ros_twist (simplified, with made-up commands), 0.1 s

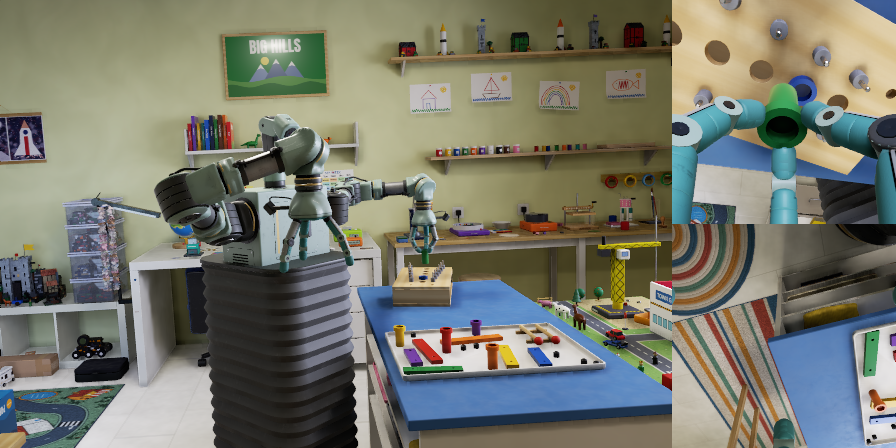R 443 -275 332, 0 0 -100, 0 100 0, 142, tips 0 -82 147, 71 41 147, -71 41 147. L 37 716 185, 0 -1 -100, 100 -7 0, 27, tips 0 21 146, 20 -11 146, -18 -11 146. Base. Camera 1398 -1209 557, -68 72 -11, 73 68 -5

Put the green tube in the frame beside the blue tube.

right_twist: {linear: {x: 0.001, y: 0.005, z: 0.000}, angular: {x: 0.00, y: 0.00, z: 0.00}}
right_gripper: {position: 0.142}
right_thumb: {thumb_x: 0.000, thumb_y: 0.000, thumb_z: 0.000}
right_index: {index_x: 0.000, index_y: 0.000, index_z: 0.000}
right_middle: {middle_x: 0.000, middle_y: 0.000, middle_z: 0.000}
left_twist: {linear: {x: -0.015, y: 0.019, z: -0.108}, angular: {x: -0.01, y: -0.02, z: 0.01}}
left_gripper: {position: 0.012}
left_thumb: {thumb_x: 0.000, thumb_y: 0.000, thumb_z: 0.000}
left_index: {index_x: 0.000, index_y: 0.000, index_z: 0.000}
left_middle: {middle_x: 0.000, middle_y: 0.000, middle_z: 0.000}
cmd_vel: {linear: {x: 0.000, y: 0.000}, angular: {z: 0.00}}
